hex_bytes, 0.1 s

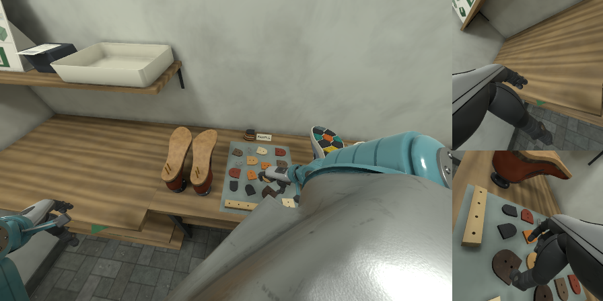R 181 570 299, 0 100 0, -73 0 68, 44, tips 15 6 120, 15 88 121, 6 43 74. L -426 442 117, 0 100 0, 67 0 -74, 96, tips 15 12 123, 21 -106 124, 4 -106 125. Base. Head -42 49. Camera 628, 0 76 65, 100 0 0

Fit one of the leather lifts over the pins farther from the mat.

7E97DD8478057FF83C88D800800800800800800800800800800800800800800800000800800800800800800800800800800800800800800
